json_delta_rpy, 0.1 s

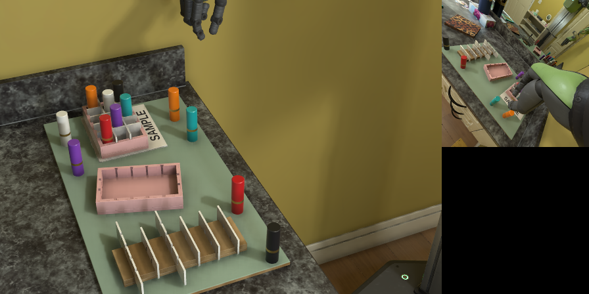R 349 -486 233, 0 0 -100, 100 0 0, 6, tips 15 32 125, 15 62 125, 7 43 74, -10 40 66. Base. Camera 1102 338 814, -55 -57 -61, -72 69 0

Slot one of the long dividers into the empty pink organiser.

{"arm": {"position": {"x": -1.7, "y": 0.4, "z": 0.9}, "rotation": {"roll": -0.1, "pitch": -0.2, "yaw": 0.0}, "grip": 0.07}, "base": {"forward": -9.8, "left": -0.1, "turn_left": 1.6}}
